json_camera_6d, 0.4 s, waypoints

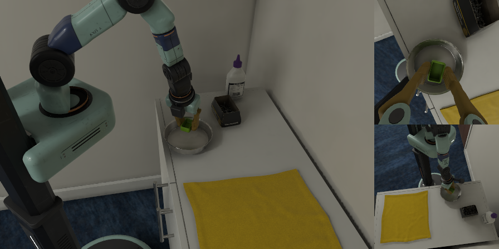R 2 -6 923, 12 56 82, 91 27 -32, 29. Camera 679, 0 -76 -65
{"arm": {"position": [0.002, -0.006, 0.923], "rotation": [0.406, -0.780, 0.476, 0.906, 0.274, -0.322], "gripper": 0.029}}

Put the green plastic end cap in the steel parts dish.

{"arm": {"position": [0.002, 0.021, 0.947], "rotation": [0.406, -0.780, 0.475, 0.906, 0.276, -0.322], "gripper": 0.021}}
